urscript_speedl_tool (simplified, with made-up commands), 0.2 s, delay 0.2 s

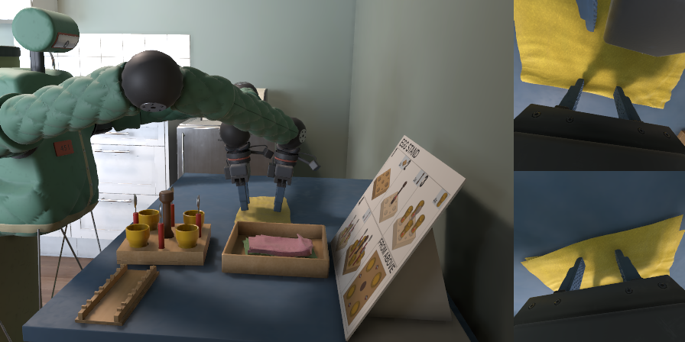R 67 396 1345, -14 99 0, -5 -1 -100, 56. L -27 396 1350, 14 99 -1, -5 0 -100, 55. Base. Camera 419, 0 22 98, 100 -2 0

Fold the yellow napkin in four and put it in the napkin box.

right: speedl(in_tool([0.002, -0.001, 0.016, 0.00, 0.00, 0.00]), a=5)
right: rq_move(126)
left: speedl(in_tool([0.001, 0.001, 0.019, 0.00, 0.00, 0.00]), a=5)
left: rq_move(127)
set_base([0.000, 0.000, 0.00])
